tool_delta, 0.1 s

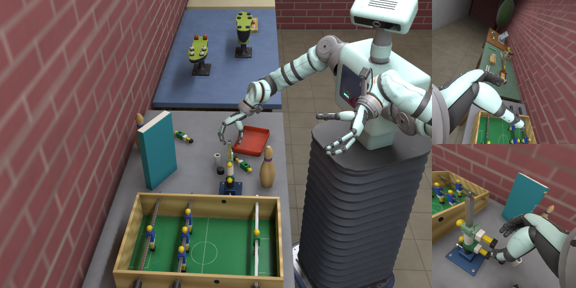R 25 1000 1333, -2 90 -43, -100 0 4, 38, tips 12 14 104, 20 64 105, 5 65 105. L 240 651 895, -96 27 2, -6 -29 96, 81, tips 13 10 103, 18 -89 104, 3 -89 105. Base. Camera 1185, -2 60 80, 100 3 0

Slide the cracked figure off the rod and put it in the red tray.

R538503513499503503501t500500500i500500500m500500499 L500499500 B500500500
